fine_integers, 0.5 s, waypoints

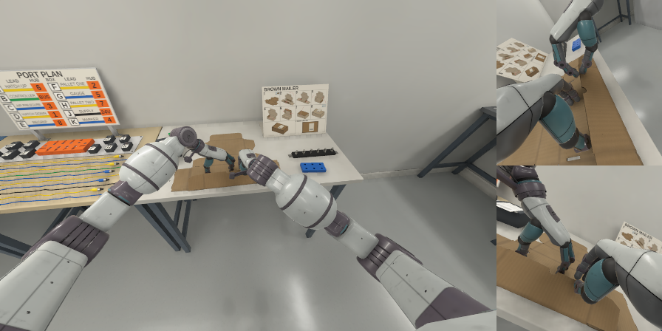R 720 -49 912, 30 14 -94, 95 0 31, 4, tips 23 50 148, 30 71 151, 6 78 152. L 758 62 872, 1 -1 -100, -20 98 -1, 88, tips 22 -5 153, 30 -112 154, 5 -113 154. Base. Head -7 45. Camera 174 -10 1482, 70 -9 -71, -12 -99 0
71969,-4923,91173,20809,21385,4836,395,2282,4982,14780,2979,7065,15071,576,7769,15199,75756,6230,87240,-3202,31184,-193,8755,2155,-474,15252,2976,-11193,15439,550,-11346,15449,0,0,0,-1210,7861

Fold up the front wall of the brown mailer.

69686,-6160,93882,20745,21361,4831,294,2193,4818,15057,2978,7082,15249,577,7364,15257,75671,6316,86282,-3127,31292,-76,8797,2153,-378,15347,2974,-11146,15440,653,-11251,15552,-4,-3,1,-1203,7855
